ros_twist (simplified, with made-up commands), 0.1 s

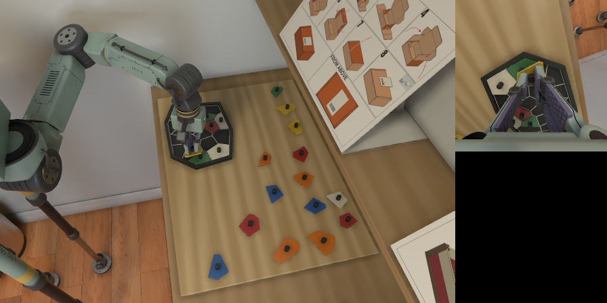R 632 39 79, -1 -1 -100, -88 47 0, 11. Base. Camera 542 -578 859, 19 58 -80, 95 -31 0

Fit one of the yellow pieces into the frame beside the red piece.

twist: {linear: {x: 0.075, y: 0.257, z: 0.007}, angular: {x: 0.01, y: -0.02, z: 0.80}}
gripper: {position: 0.008}
cmd_vel: {linear: {x: 0.000, y: 0.000}, angular: {z: 0.00}}
